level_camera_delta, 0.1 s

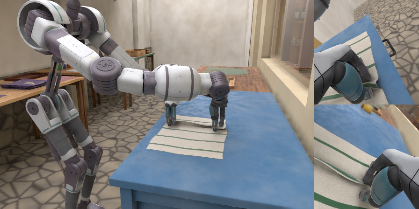R 272 432 1112, 0 100 0, 43 0 90, 19, tips 23 37 153, 30 81 154, 6 73 154. L 64 432 1186, 0 100 0, 14 0 99, 20, tips 21 -34 154, 29 -77 155, 6 -73 155. Base. Camera 1272, 0 28 96, 100 2 0

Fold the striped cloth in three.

R500505495499500500493t498503500i500496500m500495500 L499505496500500500489t500493500i500505500m500505500 B500500500
